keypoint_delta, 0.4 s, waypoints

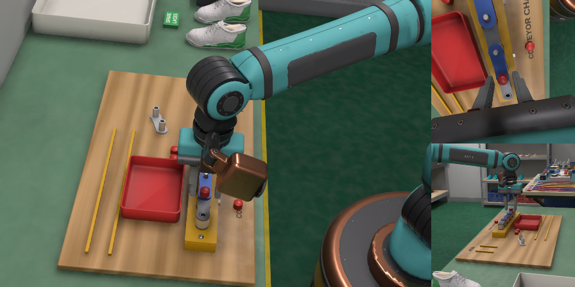R 72 887 951, 0 100 0, 100 0 -3, 34. Camera 972, 6 63 77, 99 -10 0

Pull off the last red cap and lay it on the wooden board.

R499500501534499498467499500
